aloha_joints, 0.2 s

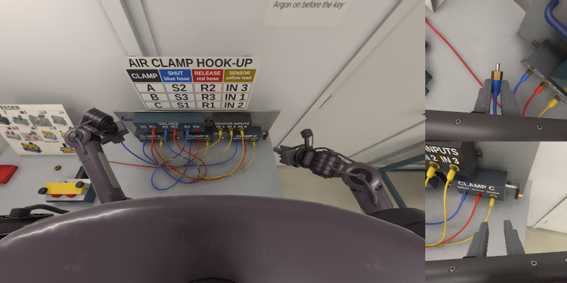R joints -39 37 24 132 -49 -33 57, 400 -294 223, 63 19 -76, 28 -96 -1, 22. L joints 9 7 34 100 -58 -96 60, 468 445 190, 19 25 -95, 62 -78 -8, 12. Torso joints 934. Base. Head 0 60. Camera 121 0 778, 50 0 -87, 0 -100 0
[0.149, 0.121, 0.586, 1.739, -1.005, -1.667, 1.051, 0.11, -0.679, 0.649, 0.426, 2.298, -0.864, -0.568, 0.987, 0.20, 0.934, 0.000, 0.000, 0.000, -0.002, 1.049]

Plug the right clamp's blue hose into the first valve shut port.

[0.147, 0.049, 0.597, 1.785, -1.073, -1.675, 0.940, 0.00, -0.680, 0.649, 0.426, 2.298, -0.864, -0.567, 0.987, 0.20, 0.934, 0.000, 0.000, 0.000, -0.004, 1.046]
